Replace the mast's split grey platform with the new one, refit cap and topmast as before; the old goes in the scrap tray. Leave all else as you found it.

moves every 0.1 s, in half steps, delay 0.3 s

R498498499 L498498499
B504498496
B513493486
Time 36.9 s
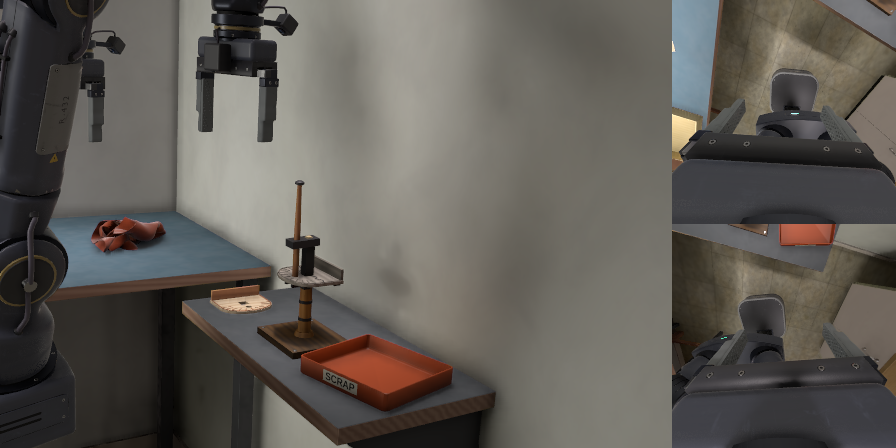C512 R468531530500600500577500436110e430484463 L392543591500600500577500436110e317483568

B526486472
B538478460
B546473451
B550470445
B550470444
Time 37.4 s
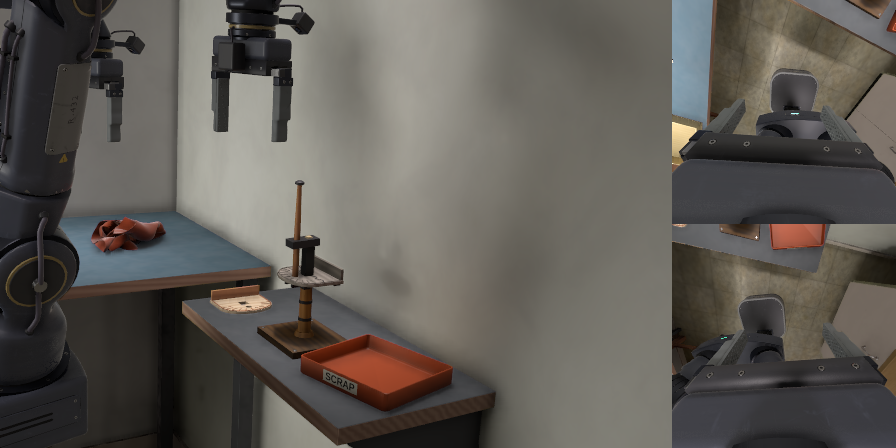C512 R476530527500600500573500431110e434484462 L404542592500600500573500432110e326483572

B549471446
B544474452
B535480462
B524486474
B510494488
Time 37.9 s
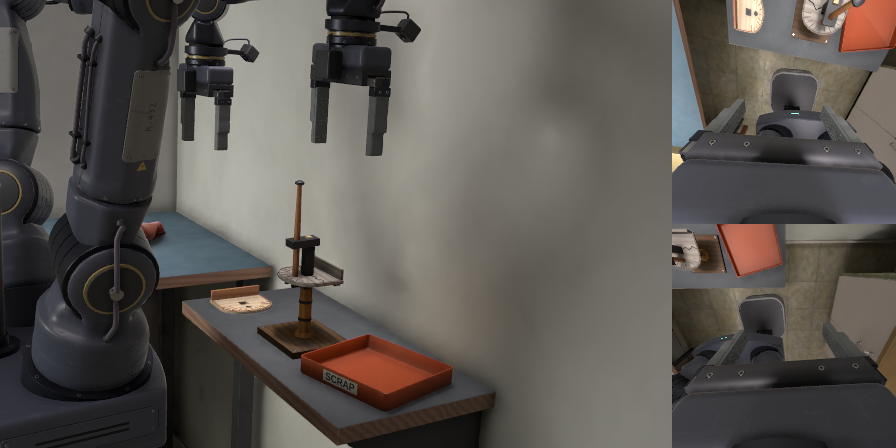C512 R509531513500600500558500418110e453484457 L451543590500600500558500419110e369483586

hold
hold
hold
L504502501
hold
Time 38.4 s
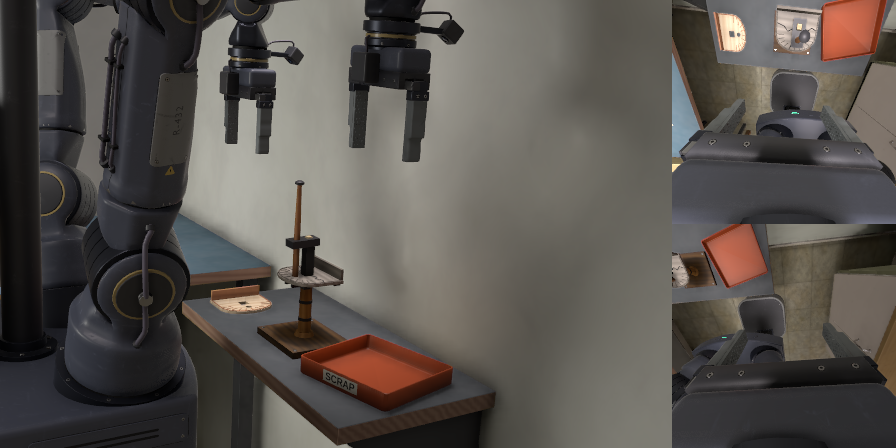C512 R517531506500600500553500415110e460484453 L465542586500600500553500415110e387483589

hold
hold
R493500506501498498460 L493498508
R492504516501494496460 L487500518
R484508532505490493460 L476500536
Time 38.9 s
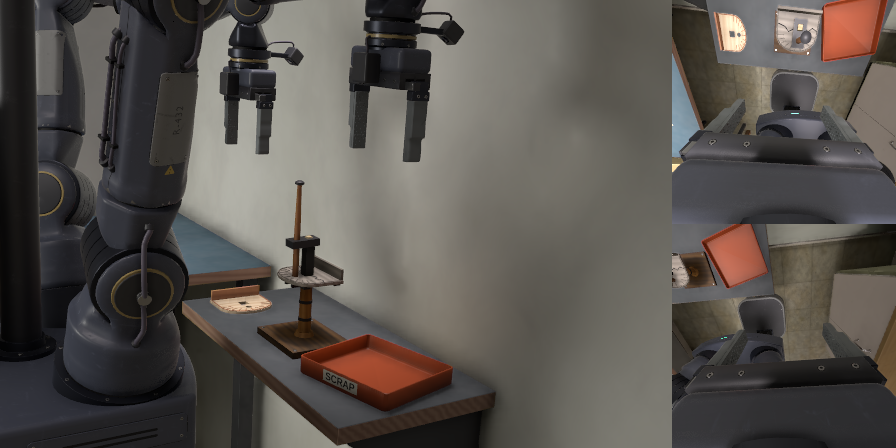C512 R518531506500600500553500415110e461484454 L465543587500600500553500415110e387483589

R477512549508486490500 L465498549
R468518567509482486500 L454498566
R463522582512476485460 L447500578
R458524595515472484460 L452500572
R454526605519468484463 L461498558
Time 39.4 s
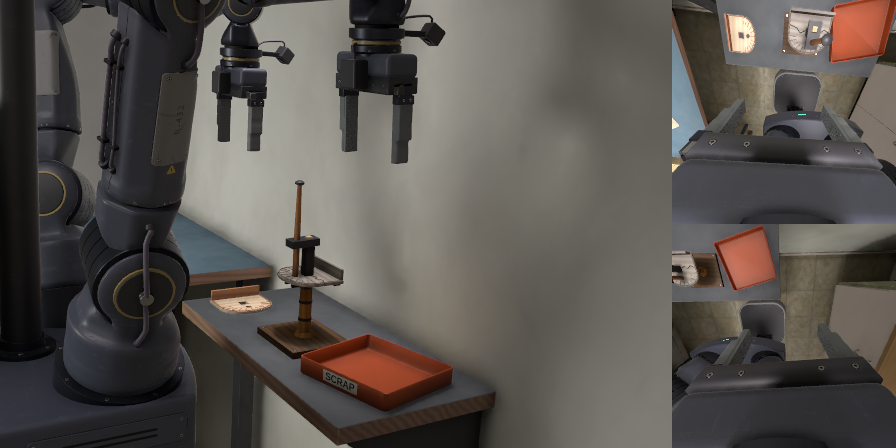C512 R514533515506600504560500420089e460484453 L460543596500600500553500415110e383483589

R452528610522468482500 L472498541
R452528610522468482500 L482498525
R450530611523468485500 L491498512
R452530610522468487500
R453530608524468488500 L499500497
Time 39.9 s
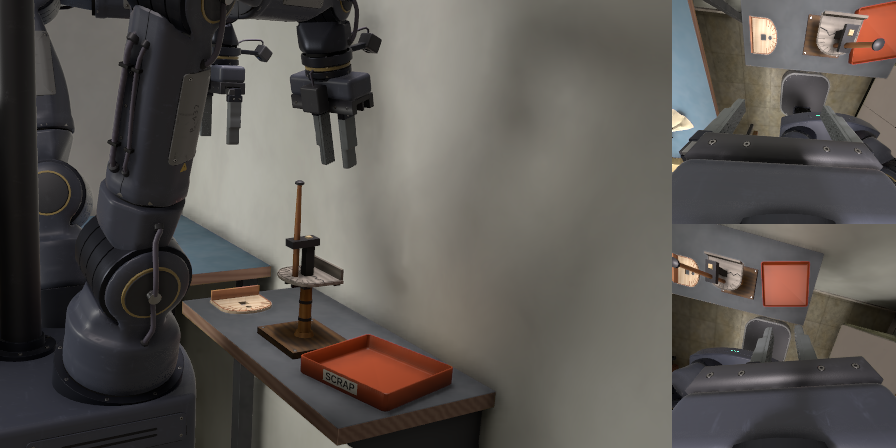C512 R503541542517596522579500439030e463484455 L450543611500600500553500415110e375484588

R453532608523470489500
R460534602522474491500
R466536592519476494500
R475536572514482497500
R485532556510488497500
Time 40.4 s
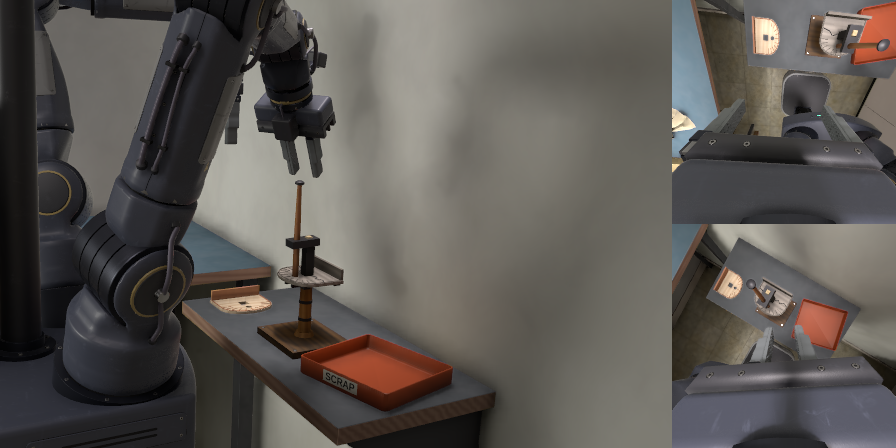C512 R490549571518587545593500463030e473484466 L449543612500600500553500415110e375484588

R495526537507494498500
R499518519
hold
R500502500
hold
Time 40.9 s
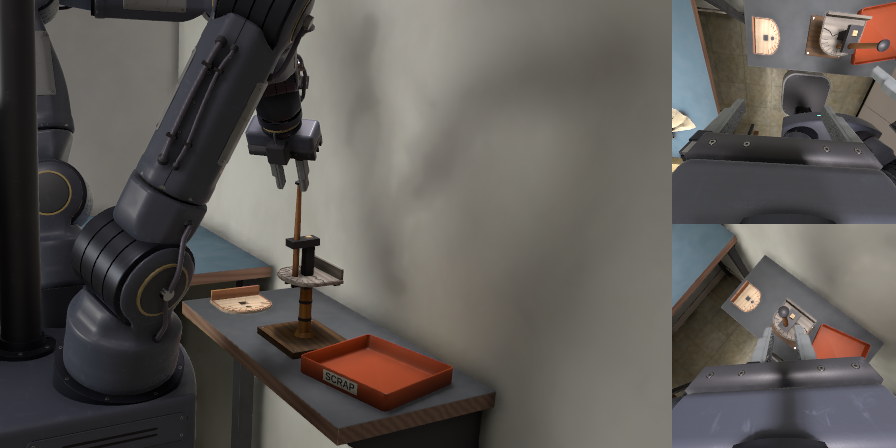C512 R486558587514582555597500475030e481487479 L449543613500600500553500415110e375484588

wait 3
R500498496 L499498497
hold
R498498495
L497498497
R499498497
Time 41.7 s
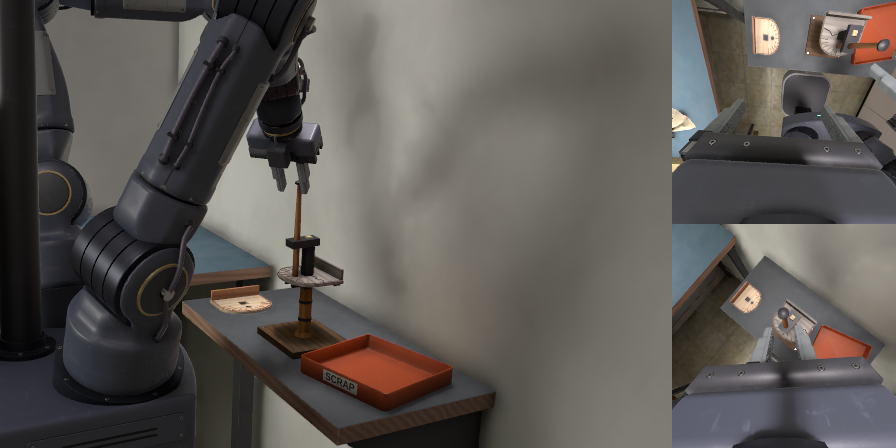C512 R486559588514582556597500475030e481487480 L449543612500600500553500415110e375484588

L499498497
R500502500
R501506503
R503512510
R505520515
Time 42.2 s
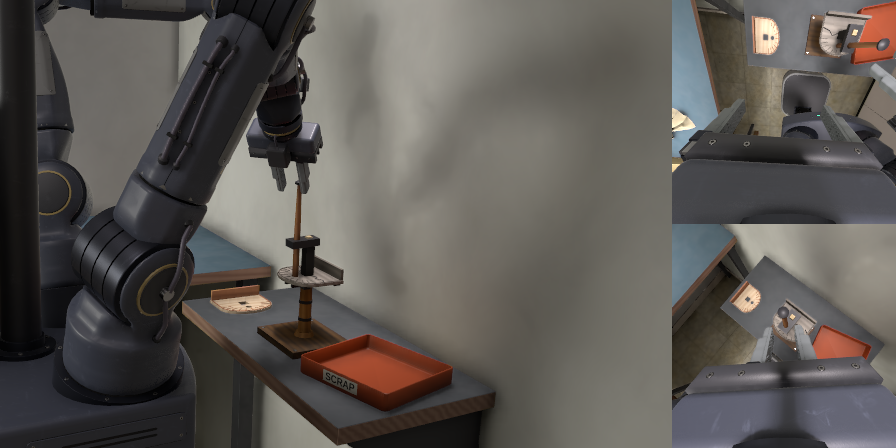C512 R486559587514582556597500475030e481487480 L449543612500600500553500415110e375484588

R506528519
R505530521
R505530521
R504530518501500498500e517512530
R503526514e514512525
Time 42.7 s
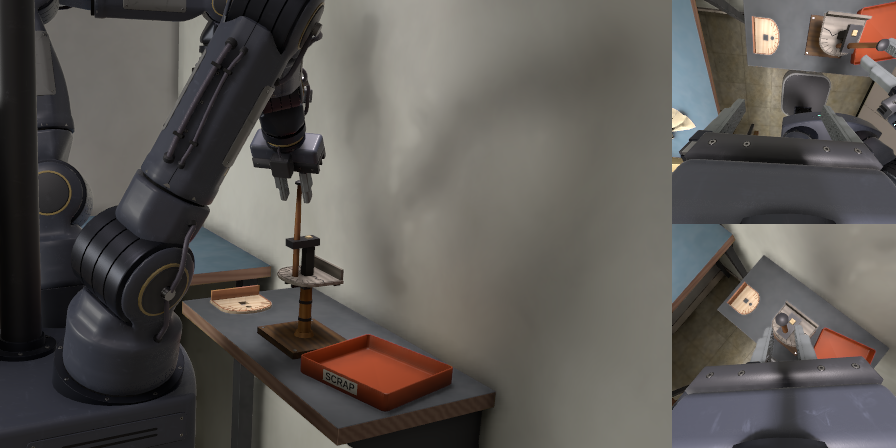C512 R488564591514582556597500475030e483488484 L449543612500600500553500415110e375484588

R503518510e508508518
R500508504e503504510
Re500500504
hold
hold
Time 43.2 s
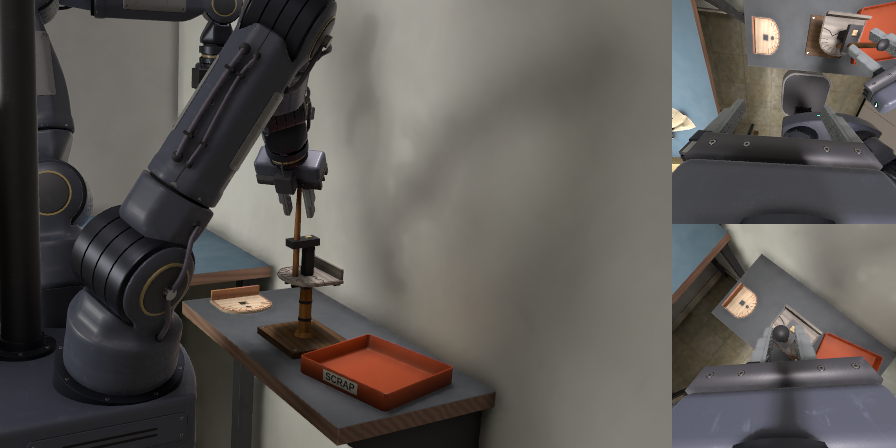C512 R489571596515582556597500475030e486491492 L449543612500600500553500415110e375484588

R499498497500500500477
hold
hold
hold
hold
hold
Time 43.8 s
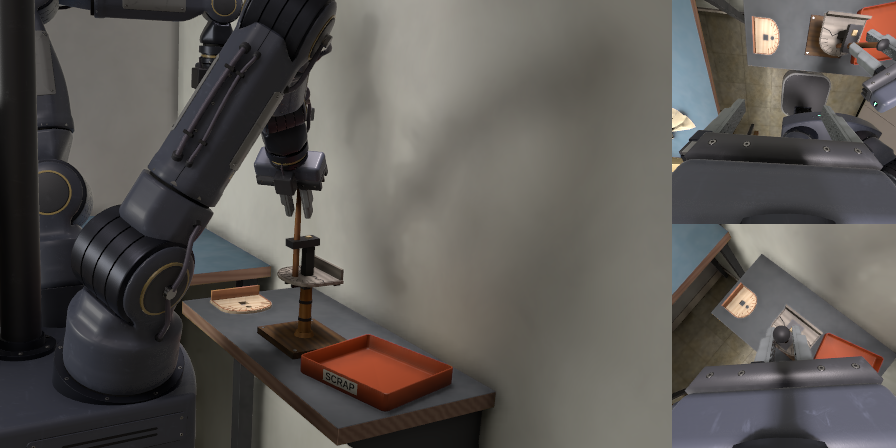C512 R489571596515582556597500475016e487491492 L449543612500600500553500415110e375484588

R498498499500500500497
hold
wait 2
R499490497
R499478497
R499462497
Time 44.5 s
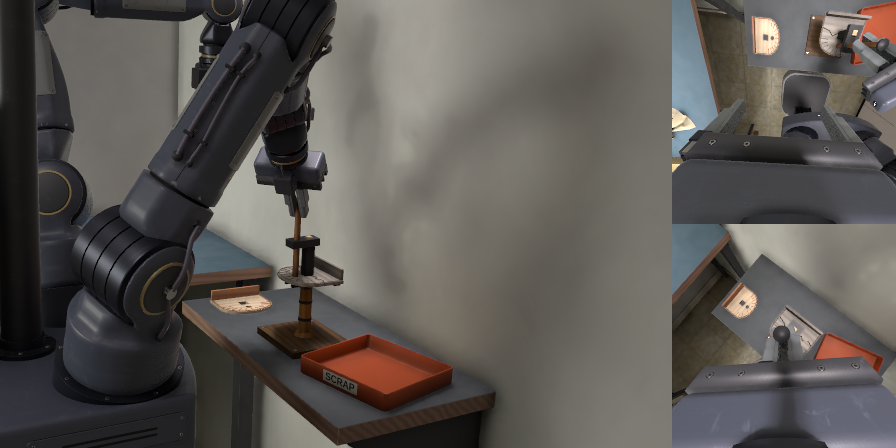C512 R489571596515582555597500475008e487491492 L449543612500600500553500415110e375484588

R499450497
R499442497
R499442497
R499442497
R500444496
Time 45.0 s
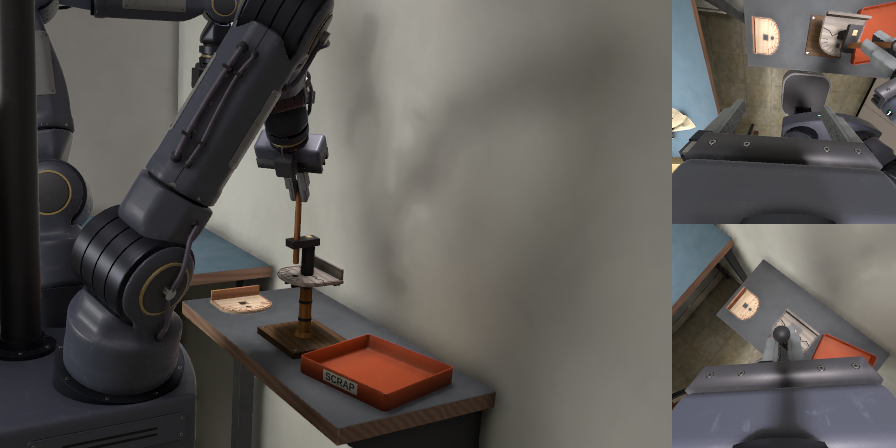C512 R489562596515582556597500475008e486490490 L449543612500600500553500415110e375484588

R502448488
R506458472 L500500496500500500460
R512470445 L507502494500500500460
R518484419 L519508490500500500460
R524492396 L536518484
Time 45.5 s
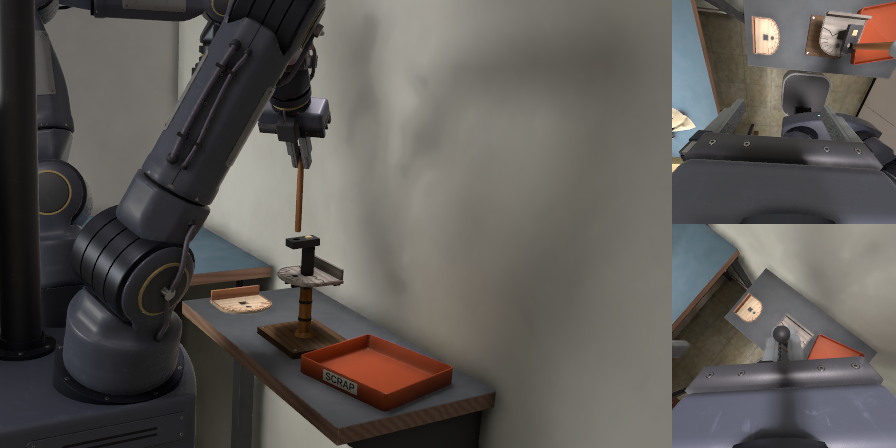C512 R489548594515582555597500475008e484488485 L449543612500600500553500415110e375484588

R526498386 L555530478500500500460
R526500386 L574540472500500500462
R525500392 L591550468
R521500410 L599556464501500498500
R516500429 L601560463
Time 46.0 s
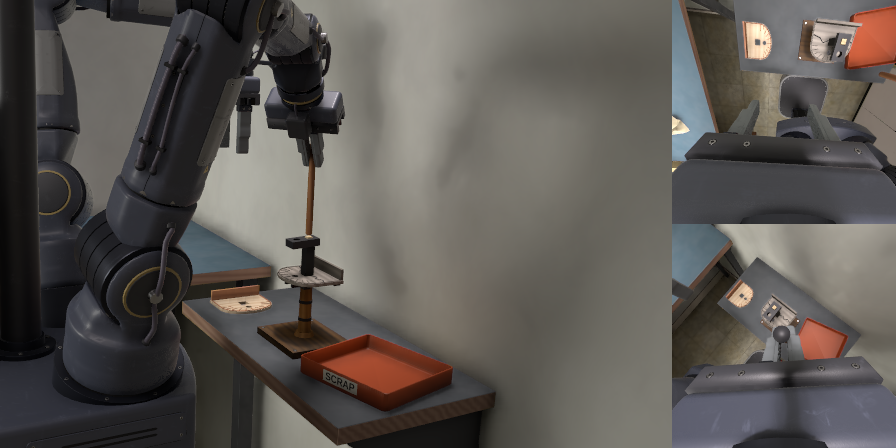C512 R495545570515582556597500475008e474485464 L459548609500600499553500415063e382483589

R510498450 L597566464
R505498470 L587568467
R501500485 L567566476
L542560484
R496498499 L520544493
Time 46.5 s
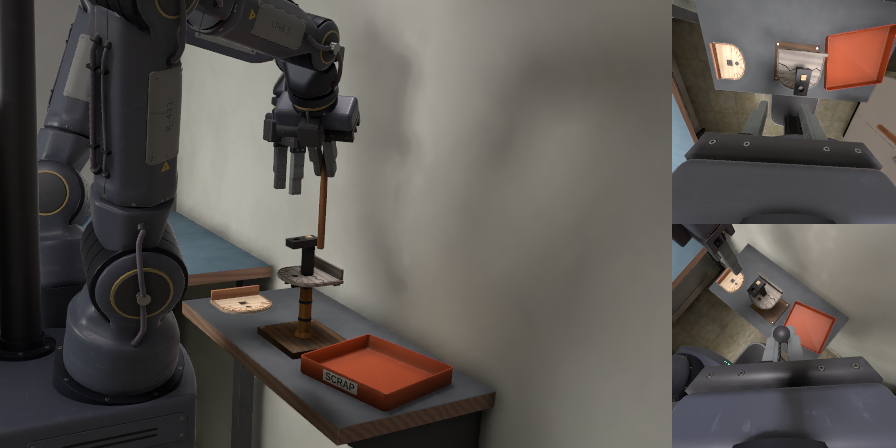C512 R500545551515582556597500475008e454484451 L485564600499600500553500415046e407485592

L505528498
L498512499
hold
hold
hold
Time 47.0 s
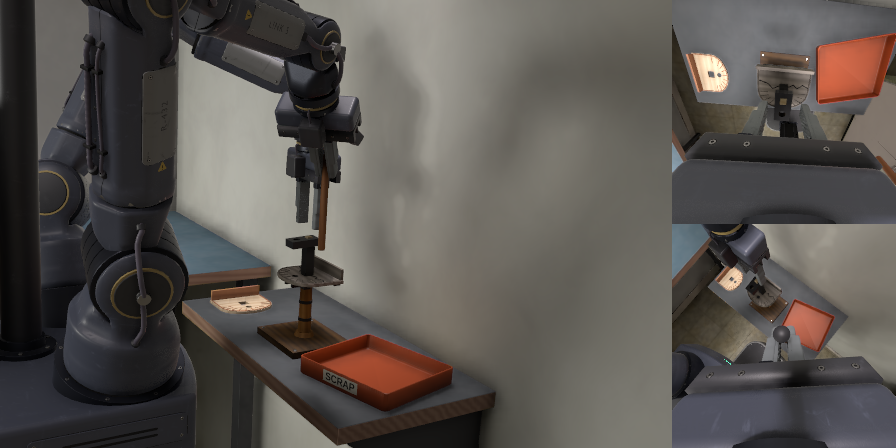C512 R500545550515582556597500475008e453484450 L493577597500600500553500415046e421489592

hold
hold
R497500501 L497498501
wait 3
L498506499
L498514499
L498524499
L498530499
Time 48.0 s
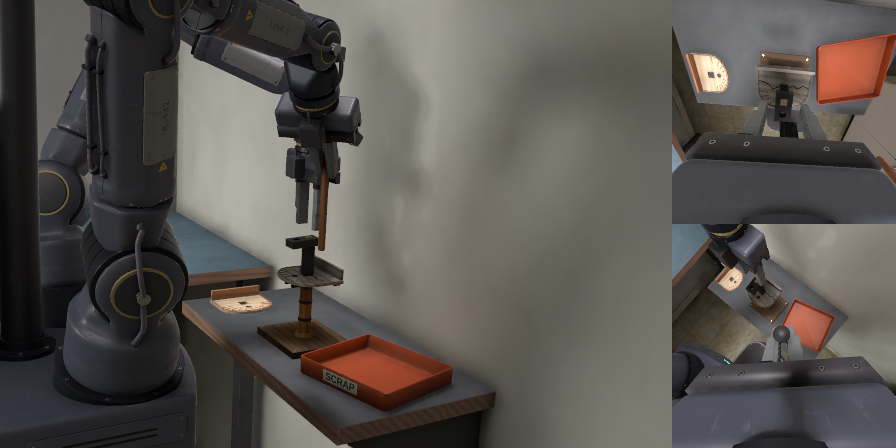C512 R500545550514582556597500475008e453484450 L493577597500600500553500415046e420489592

L496528499
L498518499
L498508499
hold
hold
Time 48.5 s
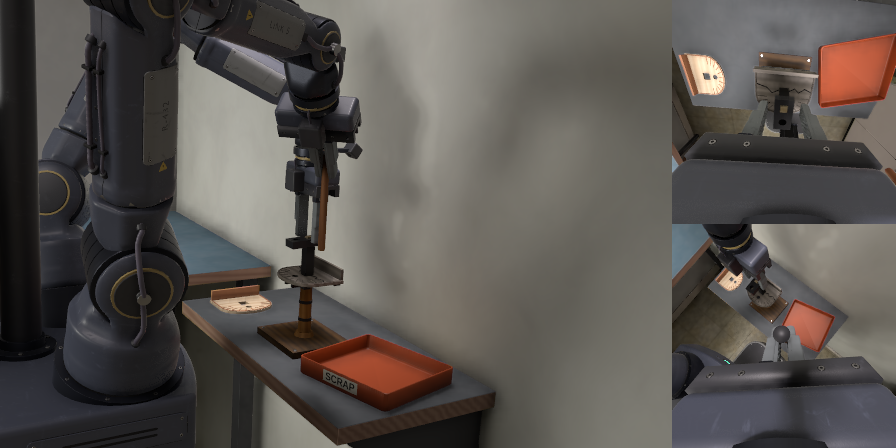C512 R500545550514582556597500475008e453484450 L493583597500600500553500415046e423490593

L498498499500502500460
L498498499500502500460
L498500499500500500460
L498500499500500500461
hold
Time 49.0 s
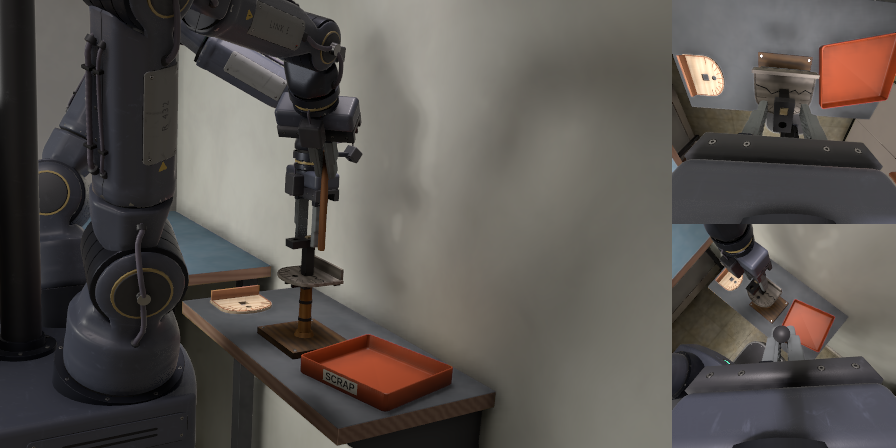C512 R500545550515582556597500475008e453484450 L493584597500600500552500415046e423490593

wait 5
L498490499
L498482499
L498470499
L498460499
L498456499
L497450501
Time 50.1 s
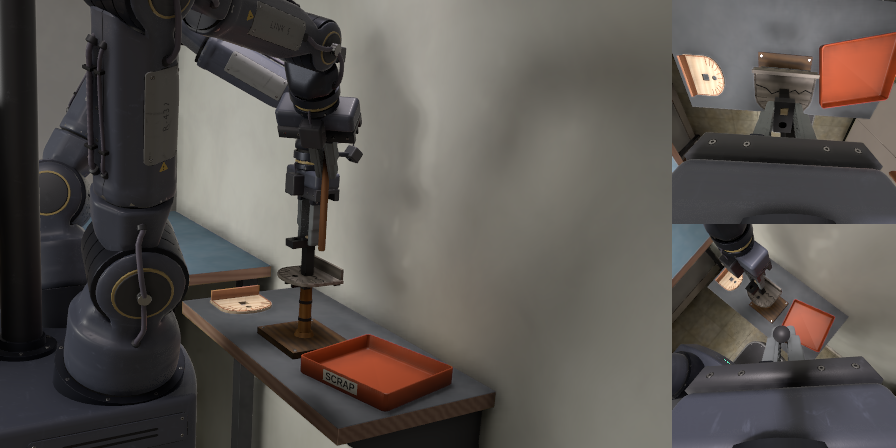C512 R500545550514582555597500475008e453484450 L493584597499600499552500415027e423490593

L497460507
R498500499 L497480520
L495502541
L495518560499498502500
L495536577
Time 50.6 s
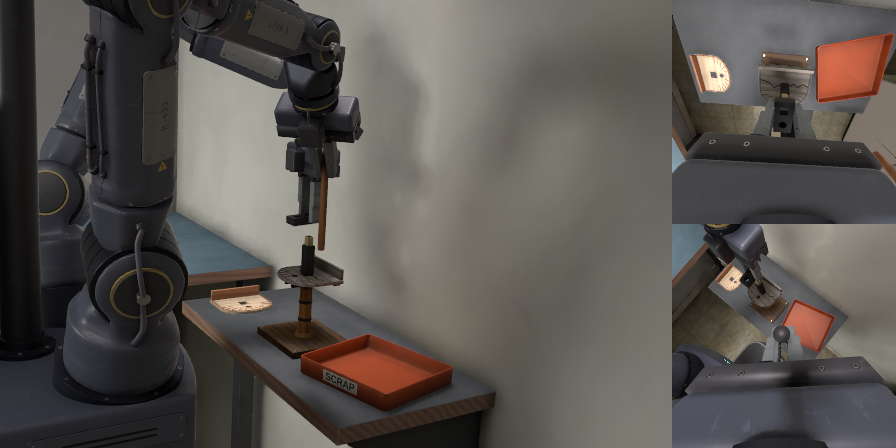C512 R500545550515582556597500475008e453484450 L493573598500600500552500415027e419488592

L495554588499500504500
L494566590
L492578589499500502500
L494590579499500502500
L494596566499500502500
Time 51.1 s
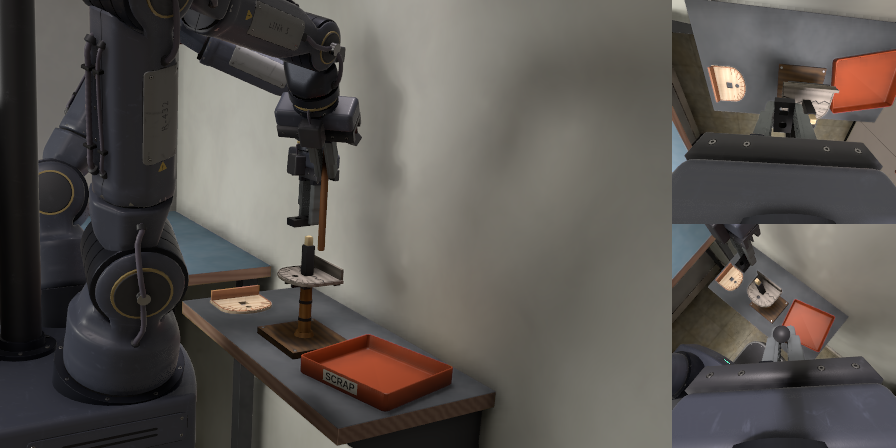C512 R500545550515582556597500475008e453484450 L492580614498600499553500415027e423492598

L496602550
L498600533500500500500
L497588518
L497568507
L497544501
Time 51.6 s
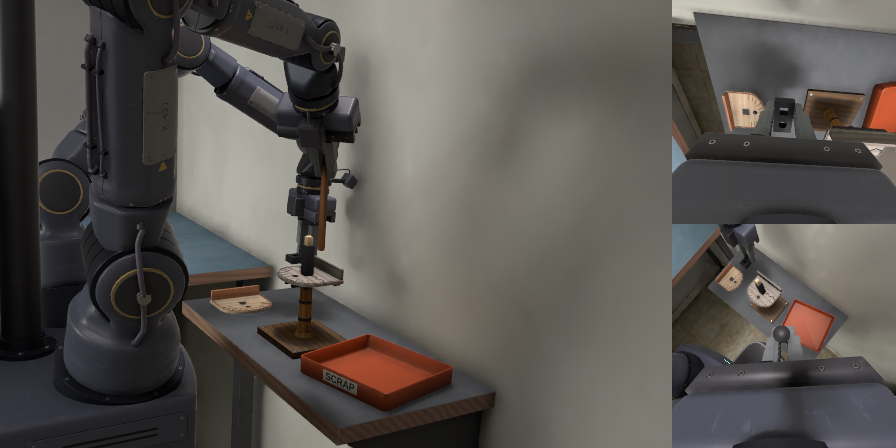C512 R500545550515582556597500475008e453484450 L491604634496600497553500415027e433504609

L498526499
L498512499
hold
hold
hold
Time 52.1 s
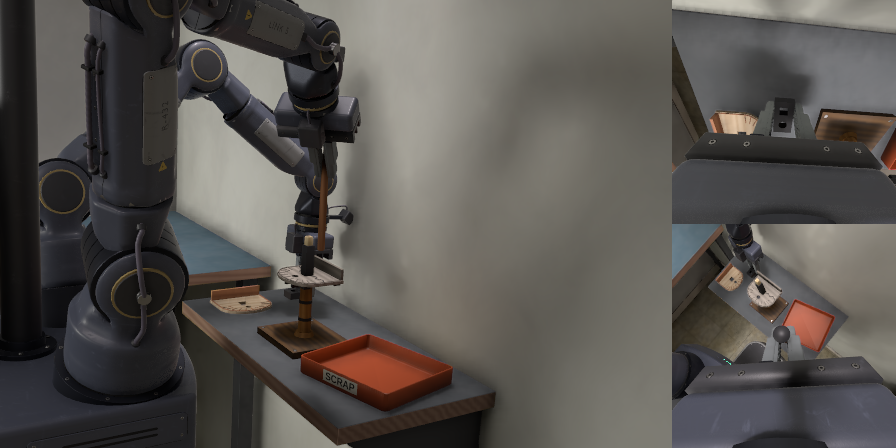C512 R500545550515582556597500475008e453484450 L491621637496600497553500415027e438513613

L500502500
L500510500
L500520500
L498528499
L498526499
L498518499
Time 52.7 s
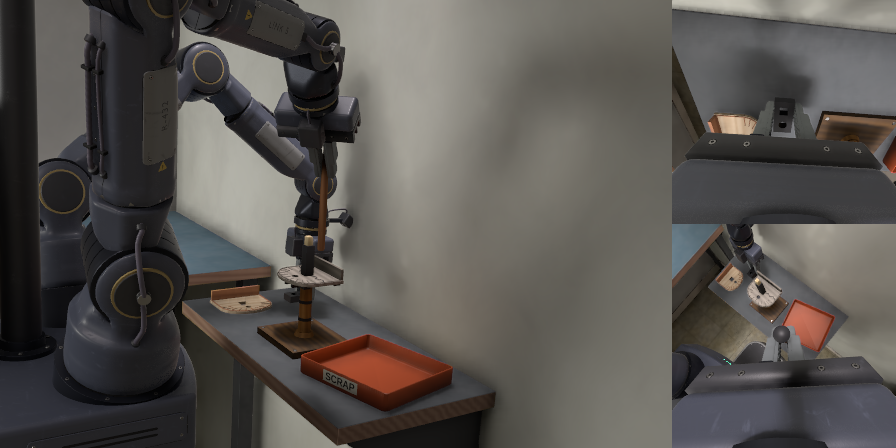C512 R500545550515582556597500475008e453484450 L491623637496600497553500415027e439514614

L500512500
L498508499
hold
hold
hold
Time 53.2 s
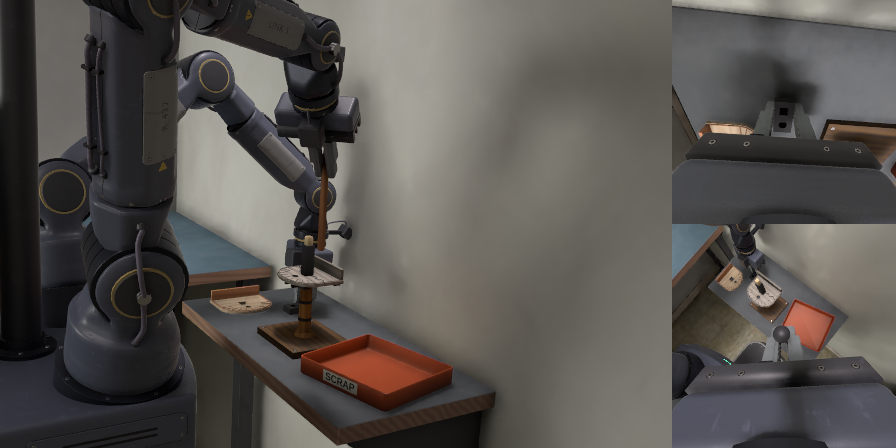C512 R500545550515582556597500475008e453484450 L491629637496600497553500415027e441517615

L498498499500500500519
hold
hold
hold
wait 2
L501494498
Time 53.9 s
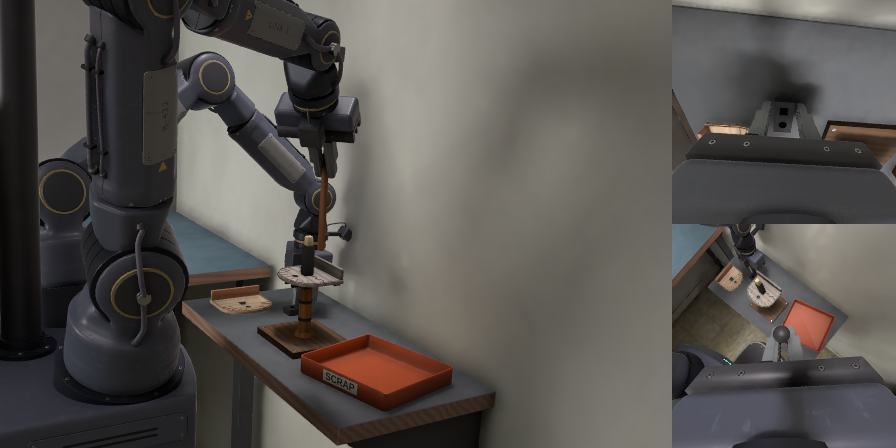C512 R500545550515582556597500475008e453484450 L491629637495600497553500415043e441517615

L501482498
L499462497
L499440497500502500500
L500418496500506500472
L501400492500510500500
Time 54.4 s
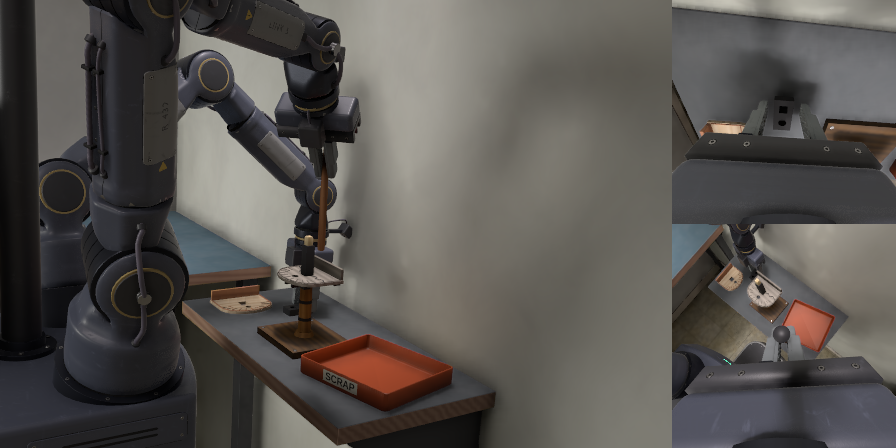C512 R500545550514582555597500475008e453484450 L491627637495600497553500415046e441516615

L502390484501520498500
L506386472501536498500
L511398459500552500500
L515420448500566500500
L516446440501576498500
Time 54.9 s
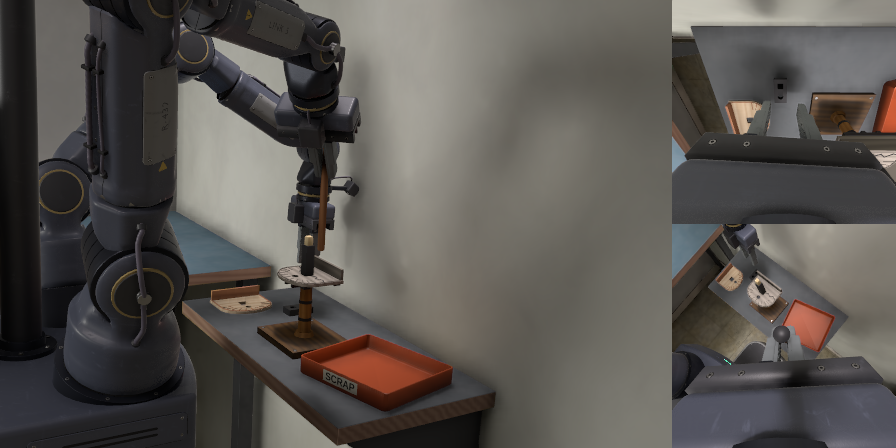C512 R500545550514582555597500475008e453484450 L492602635496600498542500409030e433505610

L515468437499580497500
L518484436499582497500
L517496438499580497500
L517500438499578497500
L516502440499574497500
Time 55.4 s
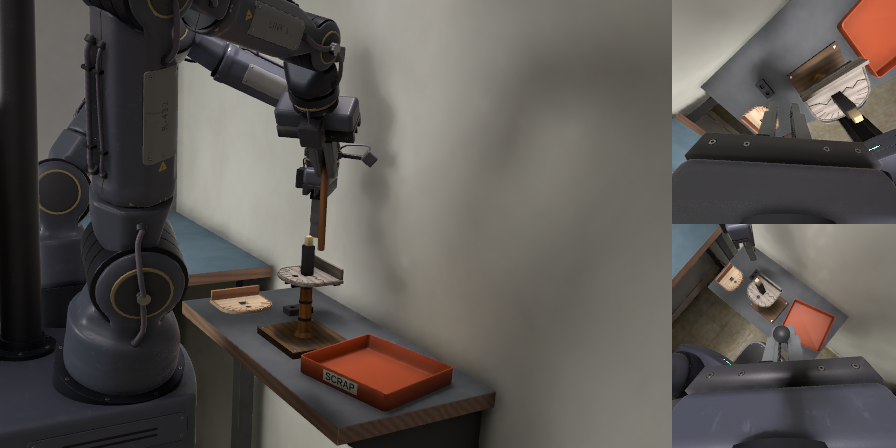C512 R500545550514582556597500475008e453484450 L496586620497600500478500402018e427498605

L513506447499566497500
L509510459499552497500
L505514474498534499500
L503516486498516499500
L500512496500506500500
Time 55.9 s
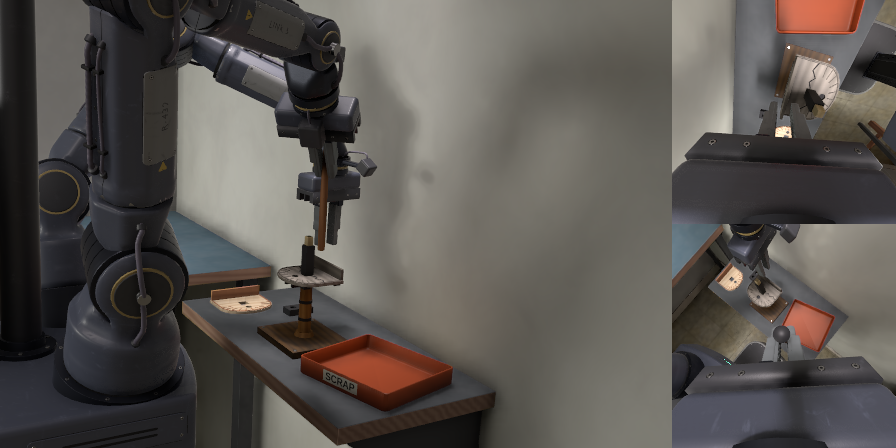C512 R500545550514582556597500475008e453484450 L501587605500600501422500438018e428498604

hold
L498500499
hold
hold
L498504499
L498514499
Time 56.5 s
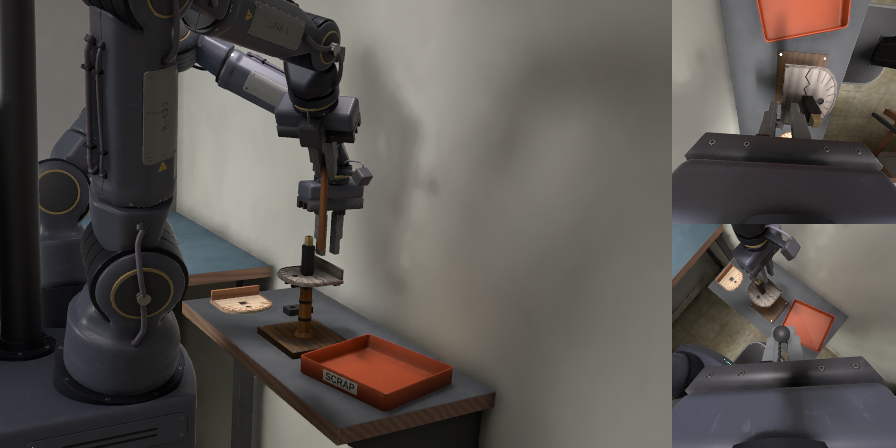C512 R500545550515582556597500475008e453484450 L502590602500600500415500447018e430500605

L496526499
L498532499
L498528499
L498518499
L498508499
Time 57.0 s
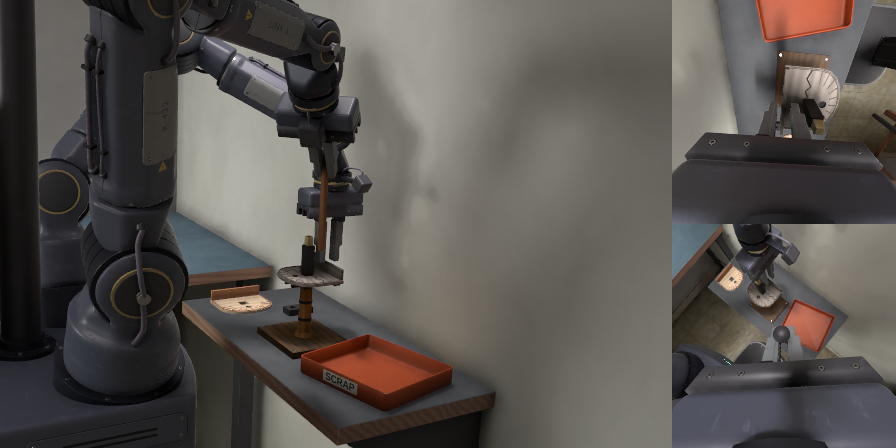C512 R500545550515582556597500475008e453484450 L502594602500600500415500447018e431500605

hold
hold
L498498499500500500482
hold
hold
hold
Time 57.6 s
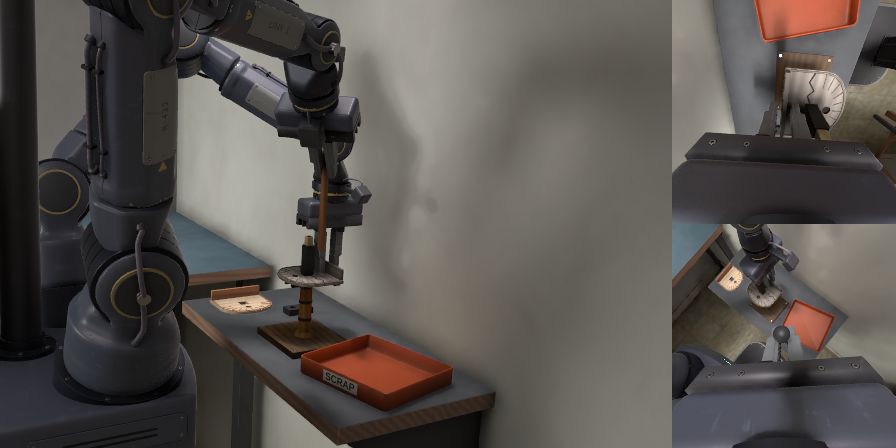C512 R500545550515582556597500475008e453484450 L502598602500600500415500447018e433502606

hold
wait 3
L498488499
L498476499
L498460499
L498446499
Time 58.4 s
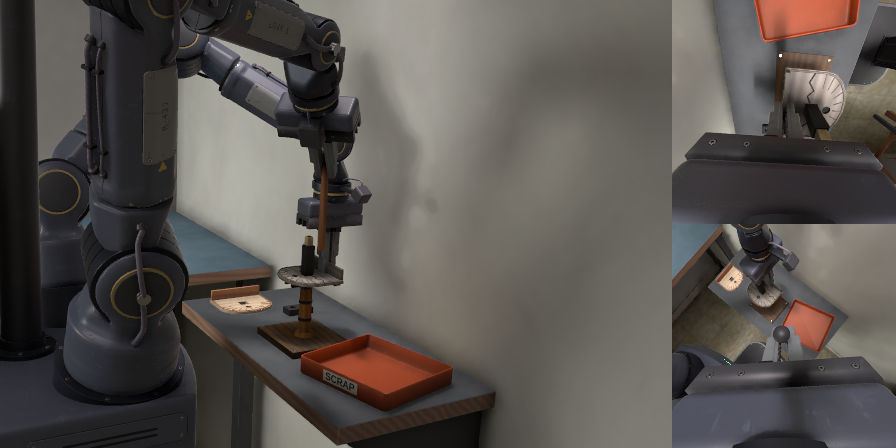C512 R500545550514582556597500475008e453484450 L502598602500600500415500447004e433502606

L498438499
L498440499
L498440499
L499440497
L505440491
